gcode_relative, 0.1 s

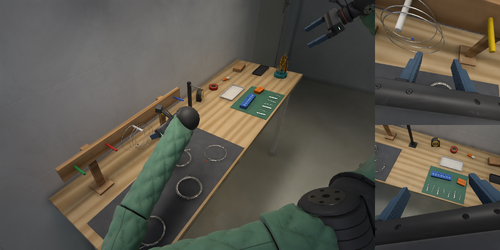R 629 -287 423, 61 44 -66, 73 -64 25, 110. L 691 435 156, 69 31 -66, 41 -91 0, 54. Base. Camera -9 648 763, 70 -35 -62, -48 -88 -5

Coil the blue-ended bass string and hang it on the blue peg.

T2 G91 G1 X1.8 Y0.8 Z-0.9 A0.4 B-0.7 C0.0 S54.3
